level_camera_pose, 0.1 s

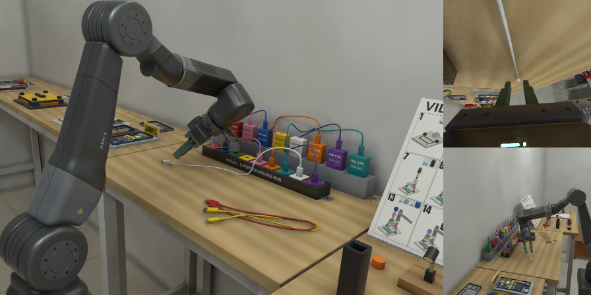R -103 343 1045, -67 70 24, -35 0 -94, 26. Base. Camera 385, 1 29 96, 100 -4 0
R474586511433570524465500406026 B500500500

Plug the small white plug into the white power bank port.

R473586511435570528465505406009
